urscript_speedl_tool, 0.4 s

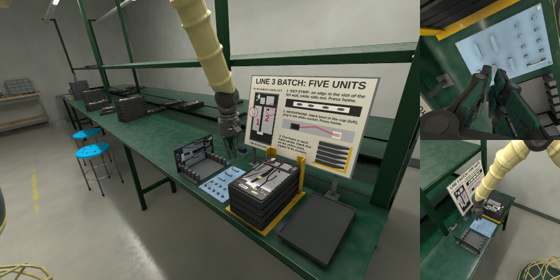R 52 380 713, 3 100 6, -100 3 -4, 8. Camera 503, -4 41 91, 100 9 0

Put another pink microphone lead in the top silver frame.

speedl(in_tool([-0.061, 0.068, 0.091, -0.01, -0.09, -1.04]), a=5)
rq_move(235)
